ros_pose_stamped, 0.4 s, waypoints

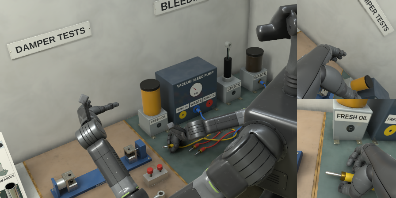R 545 -159 -4, 34 31 -89, 70 -71 2, 11, tips 17 28 105, 18 65 108, 6 44 74, -10 40 66, -22 39 60. L 589 142 387, 14 -97 -17, -96 -18 21, 96, tips 15 12 123, 21 -106 124, 4 -106 125, -13 -107 122, -28 -104 102. Base. Camera -274 889 1124, 55 -63 -54, -79 -61 -8
right_pose: {position: {x: 0.5446, y: -0.1588, z: -0.0035}, orientation: {x: -0.897, y: -0.372, z: -0.223, w: 0.080}}
right_gripper: {position: 0.0112}
right_thumb: {thumb_x: 0.0173, thumb_y: 0.0280, thumb_z: 0.1053}
right_index: {index_x: 0.0179, index_y: 0.0648, index_z: 0.1075}
right_middle: {middle_x: 0.0063, middle_y: 0.0436, middle_z: 0.0741}
right_ring: {ring_x: -0.0097, ring_y: 0.0404, ring_z: 0.0661}
right_little: {little_x: -0.0216, little_y: 0.0393, little_z: 0.0596}
left_pose: {position: {x: 0.5887, y: 0.1416, z: 0.3866}, orientation: {x: 0.629, y: -0.437, z: 0.439, w: 0.470}}
left_gripper: {position: 0.0960}
left_thumb: {thumb_x: 0.0150, thumb_y: 0.0120, thumb_z: 0.1231}
left_index: {index_x: 0.0211, index_y: -0.1056, index_z: 0.1242}
left_middle: {middle_x: 0.0040, middle_y: -0.1062, middle_z: 0.1253}
left_ring: {ring_x: -0.0126, ring_y: -0.1069, ring_z: 0.1215}
left_little: {little_x: -0.0281, little_y: -0.1044, little_z: 0.1022}
base: {forward: 0.0000, left: 0.0000, turn_left: 0.000}

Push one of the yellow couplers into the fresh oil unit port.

right_pose: {position: {x: 0.5446, y: -0.1587, z: -0.0035}, orientation: {x: -0.897, y: -0.372, z: -0.223, w: 0.080}}
right_gripper: {position: 0.0123}
right_thumb: {thumb_x: 0.0173, thumb_y: 0.0275, thumb_z: 0.1055}
right_index: {index_x: 0.0179, index_y: 0.0650, index_z: 0.1076}
right_middle: {middle_x: 0.0062, middle_y: 0.0434, middle_z: 0.0748}
right_ring: {ring_x: -0.0097, ring_y: 0.0404, ring_z: 0.0662}
right_little: {little_x: -0.0214, little_y: 0.0393, little_z: 0.0597}
left_pose: {position: {x: 0.5888, y: 0.1416, z: 0.3865}, orientation: {x: 0.629, y: -0.437, z: 0.439, w: 0.470}}
base: {forward: 0.0001, left: 0.0001, turn_left: 0.000}
